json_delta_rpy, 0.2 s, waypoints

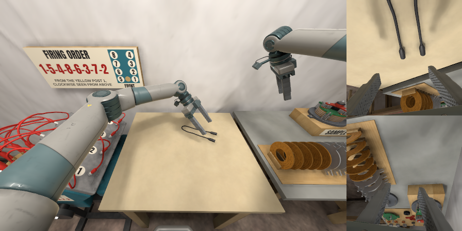R 646 -544 279, -16 -51 -84, 95 -30 0, 56. L 605 -187 100, -34 -62 -71, 88 -48 0, 98. Base. Head 0 40. Camera 142 -2 571, 76 0 -65, 0 -100 0

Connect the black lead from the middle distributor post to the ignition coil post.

{"right": {"position": {"x": 0.0, "y": -0.1, "z": -0.2}}, "left": {"position": {"x": -17.9, "y": -30.9, "z": -22.2}, "rotation": {"roll": -0.5, "pitch": 0.1, "yaw": 0.0}, "grip": 0.45}, "base": {"forward": 0.1, "left": 0.0, "turn_left": 0.0}, "head": {"pan": 0.0, "tilt": -0.1}}
